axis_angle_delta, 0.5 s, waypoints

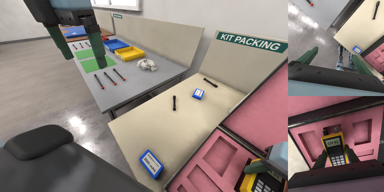R 355 -234 102, 0 0 -100, -47 -88 0, 55. L 366 275 321, 0 0 -100, 0 -100 0, 110. Base. Head 25 44. Camera 210 34 424, 65 30 -70, 42 -91 0

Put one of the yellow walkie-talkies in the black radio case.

right position: 0.1 -0.1 -0.2; rotation: -0.11 0.05 -0.99 0.4; gripper: 4.5
left position: 0.0 0.0 0.0
